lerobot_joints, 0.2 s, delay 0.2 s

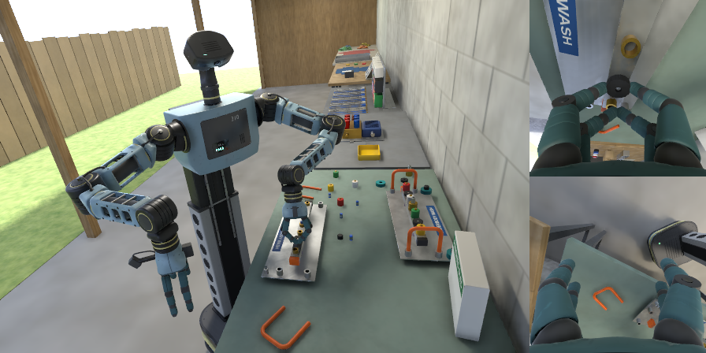R joints 52 74 -51 97 -99 93 44, 459 -417 1030, 0 1 -100, -91 42 0, 112, tips 18 -65 131, 19 65 131, -19 65 131, -19 -65 131. L joints 70 29 -95 107 -123 68 134, 434 5 929, 23 -20 -95, 65 76 0, 24, tips 19 20 130, 19 -19 130, -19 -6 126, -19 5 126. Torso joints 794. Base. Camera 1120 -601 1607, -73 54 -43, 63 76 -12
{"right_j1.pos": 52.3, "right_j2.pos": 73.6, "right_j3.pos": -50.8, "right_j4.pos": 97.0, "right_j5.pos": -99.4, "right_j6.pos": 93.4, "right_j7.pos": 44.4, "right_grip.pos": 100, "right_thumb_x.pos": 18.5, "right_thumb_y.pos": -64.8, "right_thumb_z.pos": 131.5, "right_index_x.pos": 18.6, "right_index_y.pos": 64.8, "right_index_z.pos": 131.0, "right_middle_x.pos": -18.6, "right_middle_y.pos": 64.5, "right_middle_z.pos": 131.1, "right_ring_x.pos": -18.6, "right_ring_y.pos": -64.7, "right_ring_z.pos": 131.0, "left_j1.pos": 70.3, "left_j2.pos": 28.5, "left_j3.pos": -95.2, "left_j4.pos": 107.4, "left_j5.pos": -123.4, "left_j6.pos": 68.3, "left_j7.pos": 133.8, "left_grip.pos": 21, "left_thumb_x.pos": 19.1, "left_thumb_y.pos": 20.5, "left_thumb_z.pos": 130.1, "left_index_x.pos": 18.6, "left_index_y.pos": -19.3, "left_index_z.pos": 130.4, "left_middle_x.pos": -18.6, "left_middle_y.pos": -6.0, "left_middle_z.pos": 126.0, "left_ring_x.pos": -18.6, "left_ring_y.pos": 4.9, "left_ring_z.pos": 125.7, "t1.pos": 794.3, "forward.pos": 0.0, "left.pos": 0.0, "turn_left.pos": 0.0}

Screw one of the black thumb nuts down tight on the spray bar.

{"right_j1.pos": 52.3, "right_j2.pos": 73.6, "right_j3.pos": -50.8, "right_j4.pos": 96.9, "right_j5.pos": -99.4, "right_j6.pos": 93.3, "right_j7.pos": 44.4, "right_grip.pos": 100, "right_thumb_x.pos": 18.5, "right_thumb_y.pos": -64.1, "right_thumb_z.pos": 131.0, "right_index_x.pos": 18.6, "right_index_y.pos": 64.2, "right_index_z.pos": 131.0, "right_middle_x.pos": -18.6, "right_middle_y.pos": 64.6, "right_middle_z.pos": 130.7, "right_ring_x.pos": -18.6, "right_ring_y.pos": -64.8, "right_ring_z.pos": 130.9, "left_j1.pos": 74.0, "left_j2.pos": 28.5, "left_j3.pos": -96.9, "left_j4.pos": 98.4, "left_j5.pos": -96.9, "left_j6.pos": 62.2, "left_j7.pos": 59.0, "left_grip.pos": 8, "left_thumb_x.pos": 19.1, "left_thumb_y.pos": -0.1, "left_thumb_z.pos": 122.2, "left_index_x.pos": 18.6, "left_index_y.pos": 9.3, "left_index_z.pos": 117.1, "left_middle_x.pos": -18.6, "left_middle_y.pos": 7.8, "left_middle_z.pos": 118.5, "left_ring_x.pos": -18.6, "left_ring_y.pos": -8.6, "left_ring_z.pos": 118.2, "t1.pos": 794.9, "forward.pos": 0.0, "left.pos": -0.1, "turn_left.pos": 0.0}
